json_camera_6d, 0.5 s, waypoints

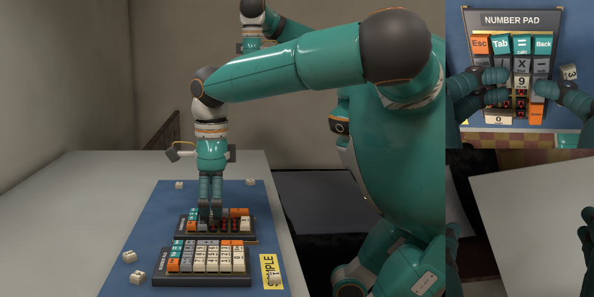R 85 -176 1196, 1 97 25, -12 25 -96, 126, tips 0 -75 146, 12 74 147, -12 74 147. L -17 122 750, 1 97 24, 6 -24 97, 23, tips 0 22 129, 12 -18 131, -12 -18 131. Camera 349, -1 -97 -25
{"right": {"position": [0.085, -0.176, 1.196], "rotation": [0.993, 0.021, -0.116, -0.117, 0.248, -0.962], "gripper": 0.126, "thumb": [0.000, -0.075, 0.146], "index": [0.012, 0.074, 0.147], "middle": [-0.012, 0.074, 0.147]}, "left": {"position": [-0.017, 0.122, 0.750], "rotation": [-0.998, -0.003, 0.065, 0.064, -0.236, 0.970], "gripper": 0.023, "thumb": [0.000, 0.022, 0.129], "index": [0.012, -0.018, 0.131], "middle": [-0.012, -0.018, 0.131]}}

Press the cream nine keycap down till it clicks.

{"right": {"position": [0.085, -0.176, 1.196], "rotation": [0.993, 0.021, -0.116, -0.118, 0.248, -0.962], "gripper": 0.126, "thumb": [0.000, -0.075, 0.146], "index": [0.012, 0.074, 0.147], "middle": [-0.012, 0.074, 0.147]}, "left": {"position": [-0.020, 0.117, 0.713], "rotation": [-0.998, -0.004, 0.063, 0.062, 0.041, 0.997], "gripper": 0.022, "thumb": [0.000, 0.020, 0.130], "index": [0.012, -0.019, 0.131], "middle": [-0.012, -0.019, 0.131]}}
